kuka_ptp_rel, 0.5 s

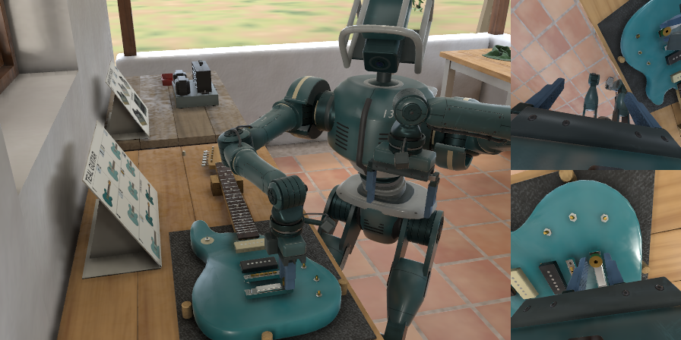R joints 85 7 -83 66 -97 94 102, 530 0 82, -1 1 -100, 68 73 0, 30. L joints 119 47 -95 114 -65 97 -112, 378 176 245, 0 0 -100, 0 -100 0, 110. Torso joints 344. Base. Camera 1293 435 745, -75 -51 -42, -55 83 -2

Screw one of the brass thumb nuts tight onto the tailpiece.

R: PTP_REL {A1 0.93, A2 0.13, A3 -1.54, A4 -0.15, A5 1.60, A6 -1.12, A7 -56.33}
